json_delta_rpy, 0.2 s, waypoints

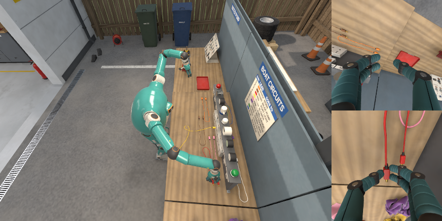R 532 -588 879, 8 -20 -98, 98 19 4, 9, tips 0 -14 145, 12 13 146, -12 12 146. L 337 370 1155, 21 7 -97, -35 94 -1, 28, tips 0 23 145, 12 -22 146, -12 -22 146. Base. Camera 278 -928 2197, -11 61 -78, 99 8 -7

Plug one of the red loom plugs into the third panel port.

{"right": {"position": {"x": -21.4, "y": 2.8, "z": 55.2}, "rotation": {"roll": -0.3, "pitch": -0.4, "yaw": 0.3}, "grip": 0.00, "thumb": {"thumb_x": 0.0, "thumb_y": 19.9, "thumb_z": -9.8}, "index": {"index_x": 0.0, "index_y": -16.5, "index_z": -7.0}, "middle": {"middle_x": 0.0, "middle_y": -15.8, "middle_z": -6.5}}, "left": {"position": {"x": 0.1, "y": 0.0, "z": -0.7}, "rotation": {"roll": 0.1, "pitch": 0.1, "yaw": 0.0}, "grip": 0.23, "thumb": {"thumb_x": 0.0, "thumb_y": -0.5, "thumb_z": -0.5}, "index": {"index_x": 0.0, "index_y": -0.2, "index_z": 0.1}, "middle": {"middle_x": 0.0, "middle_y": -0.2, "middle_z": 0.1}}, "base": {"forward": 0.0, "left": 0.1, "turn_left": 0.0}}
